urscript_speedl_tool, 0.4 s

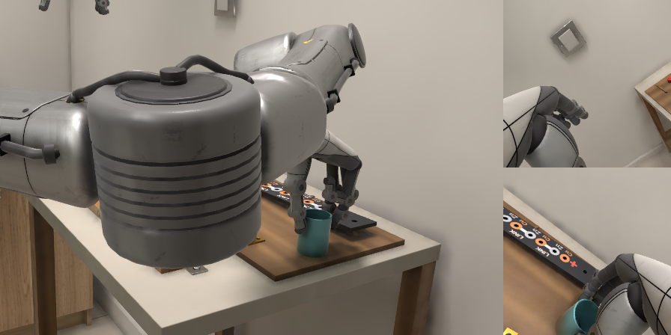R 108 284 739, 0 100 0, 81 0 58, 36, tips 14 23 134, 26 75 135, 6 75 136, -11 44 66. L -364 37 1230, 0 100 0, -81 0 -59, 104, tips 9 10 133, 25 -112 135, 6 -113 135, -11 -113 131. Base. Camera 343, 2 28 96, 100 -7 0

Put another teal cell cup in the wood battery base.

speedl(in_tool([0.003, -0.001, -0.018, 0.00, 0.00, 0.00]), a=5) # right
rq_move(202) # right
set_thumb([0.000, 0.000, 0.000]) # right
set_index([0.000, 0.000, 0.000]) # right
set_middle([0.000, 0.000, 0.000]) # right
set_ring([0.000, 0.003, -0.009]) # right
speedl(in_tool([0.000, 0.000, 0.000, 0.00, 0.00, 0.00]), a=5) # left
rq_move(0) # left
set_thumb([0.000, 0.000, 0.000]) # left
set_index([0.000, 0.000, 0.000]) # left
set_middle([0.000, 0.000, 0.000]) # left
set_ring([0.000, 0.000, 0.000]) # left
set_base([0.000, 0.000, 0.000])
